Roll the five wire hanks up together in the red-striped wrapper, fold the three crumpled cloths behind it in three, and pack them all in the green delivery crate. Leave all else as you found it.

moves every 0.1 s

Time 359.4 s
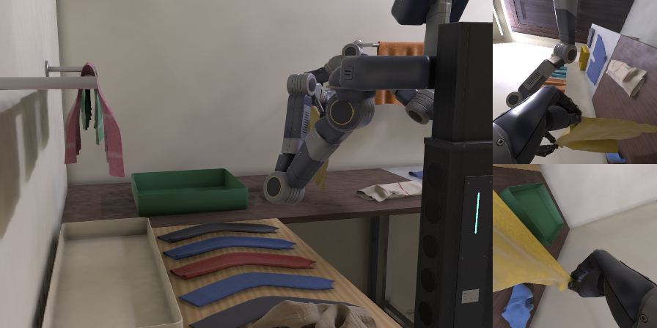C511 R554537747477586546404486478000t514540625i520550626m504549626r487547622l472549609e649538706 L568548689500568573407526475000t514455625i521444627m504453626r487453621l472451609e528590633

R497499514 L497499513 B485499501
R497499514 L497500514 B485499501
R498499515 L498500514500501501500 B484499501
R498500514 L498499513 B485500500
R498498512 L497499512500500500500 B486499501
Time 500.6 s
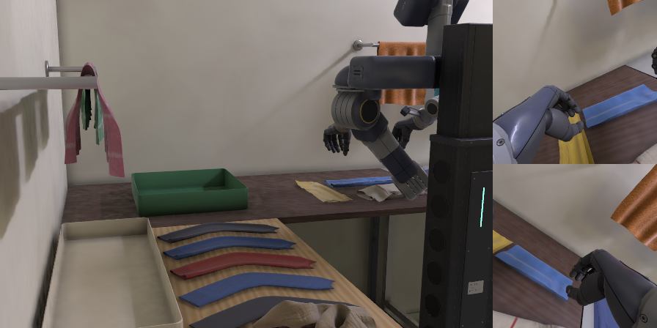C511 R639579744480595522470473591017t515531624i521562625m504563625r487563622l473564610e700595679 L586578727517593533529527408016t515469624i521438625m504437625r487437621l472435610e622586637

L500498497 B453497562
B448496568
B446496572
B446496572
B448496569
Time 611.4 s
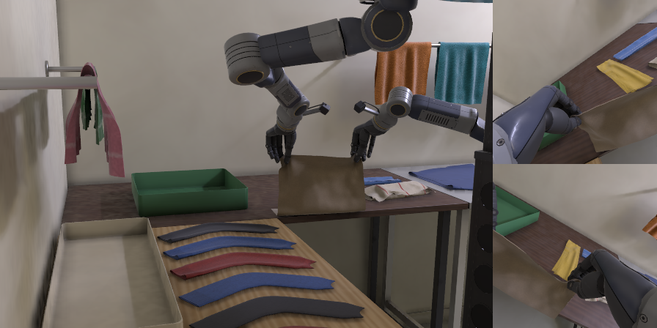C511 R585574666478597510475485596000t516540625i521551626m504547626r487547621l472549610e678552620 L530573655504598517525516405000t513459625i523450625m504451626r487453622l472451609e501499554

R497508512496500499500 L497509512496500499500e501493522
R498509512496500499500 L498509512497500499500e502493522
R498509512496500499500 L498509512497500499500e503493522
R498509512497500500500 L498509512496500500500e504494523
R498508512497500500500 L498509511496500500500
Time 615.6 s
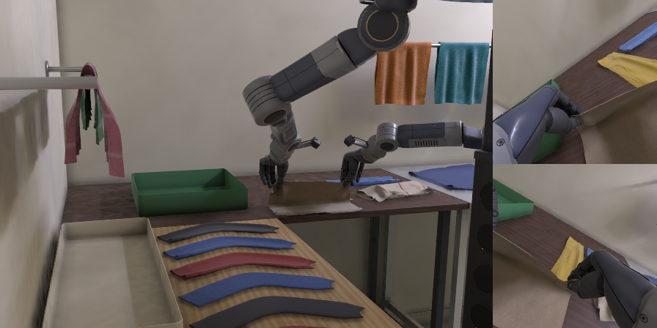C511 R581597681475595520476474593000t516540625i521551626m504547626r487547621l472549610e675552621 L525597671502596527525526407000t513459625i523450625m504451626r487453622l472451609e513523564

R505504486508500502500 L504503486509500502500
R505504486508500502500 L504503486509500502500
R505505486508500502500 L504504486508500502500
R504505487508500503500 L504504487508500502500
R504507490509500503500 L503505490509500502500
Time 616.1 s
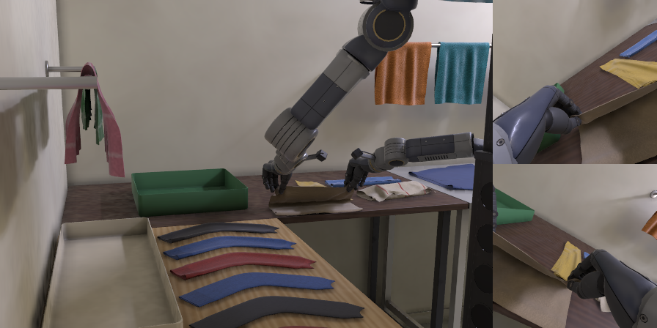C511 R583600675471589534477459588000t516540625i521551626m504547626r487547621l472549610e676556604 L527599665498591542524541412000t513459625i523450625m504451626r487453622l472451609e525540547

R503508491509500502500 L503508492509500503500
R503509493509500502500 L502510493508500503500
R503510493509500502500 L502511493508500502500
R503511493508500502500 L502510493508500502500
R502510492508500502500 L503510493508500502500
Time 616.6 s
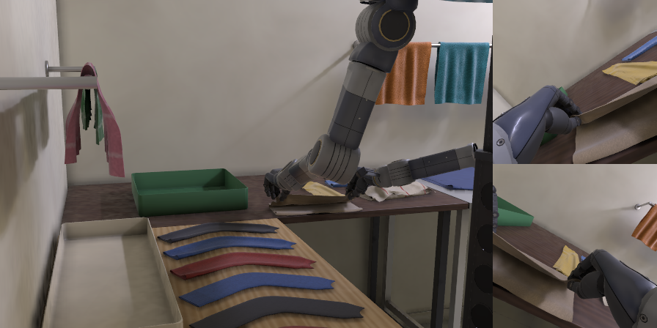C511 R583605672468582547479445581000t516540625i521551626m504547626r487547621l472549610e673557592 L528604662494583556521556420000t513459625i523450625m504451626r487453622l472451609e548552540

R503510493508500502500 L502510493508500502500
R502509493508500502500 L503510493508500502500e535509505
R502505496506500502500 L502506495e522505505
L502502498e507502502
R501499499500500500500
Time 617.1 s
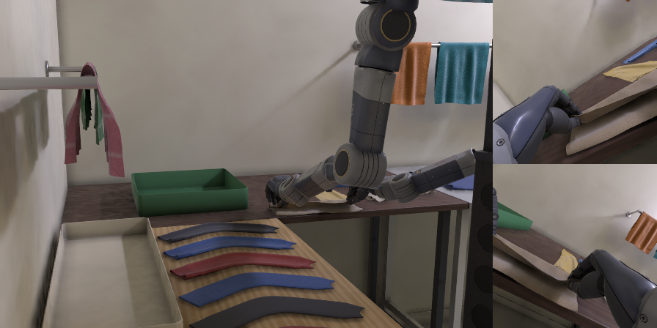C511 R584608670466576555480437575000t516540625i521551626m504547625r487547621l472549610e674557594 L529608660492578563520563425000t513459625i523450625m504451626r487453622l472451609e562556542

hold
R501499499
hold
hold
hold
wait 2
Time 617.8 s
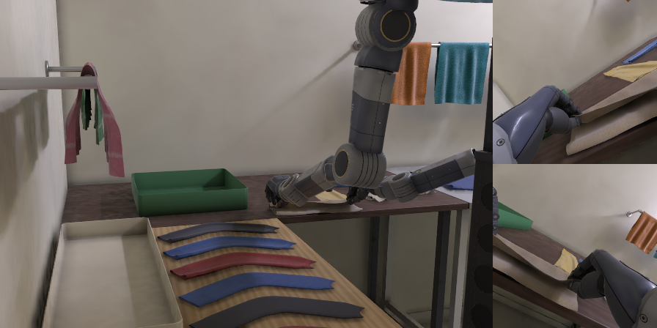C511 R584608670466576555480437575000t516540625i521551626m504547625r487547621l472549610e674557593 L528607660492578563520563425000t513459625i523450625m504451626r487453622l472451609e562556541

R501499497501500500500 L501499497501500500500
R502499495e496499489 L502499494502500501500
R502499495501500501500e496499487 L502499493
R502500494502500501500e497500489 L502499494501500500500
R503500495e498500491 L502499494502500500500
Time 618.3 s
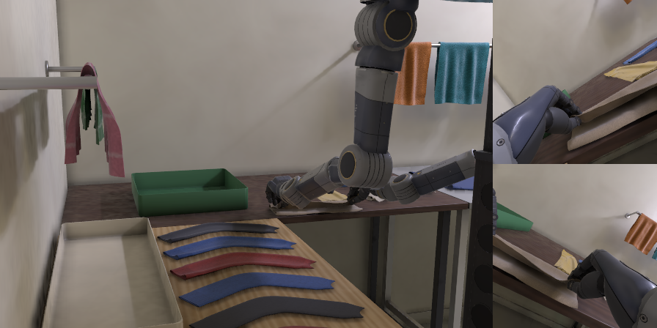C511 R584608668465575556480436574000t516540625i521551626m504547625r487547621l472549610e672557588 L529607658492576564520564426000t513459625i523450625m504451626r487453622l472451609e565557540

R502500495501500500500 L502499495
hold
R502500498
L501499499
hold
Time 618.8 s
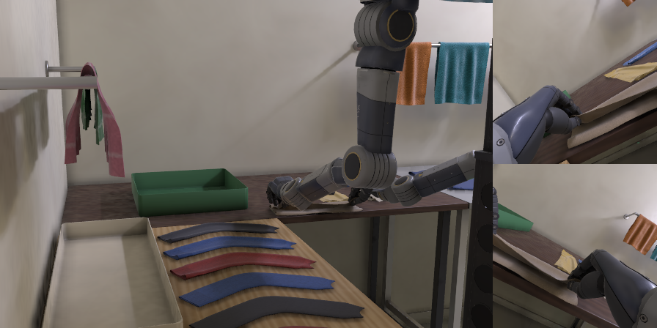C511 R585608667465575557481435573000t516540625i521551626m504547625r487547621l472549610e672557585 L529607657492575565520565427000t513459625i523450625m504451626r487453622l472451609e567557540

hold
hold
R501499500
R501499501
R501498501
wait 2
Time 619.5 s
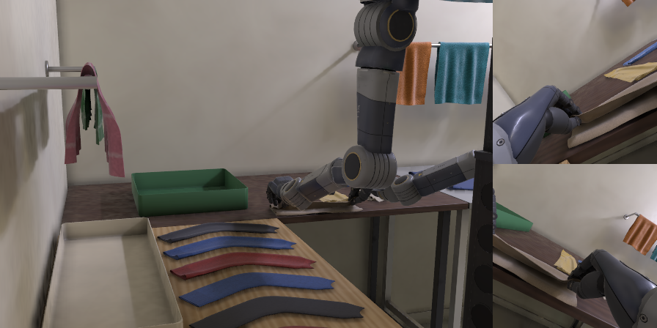C511 R585608667465575557481435573000t516540625i521551626m504547625r487547621l472549610e672557585 L529607657492575565520565427000t513459625i523450625m504451626r487453622l472451609e567557540

hold
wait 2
Re503500507
hold
hold
Re503501506
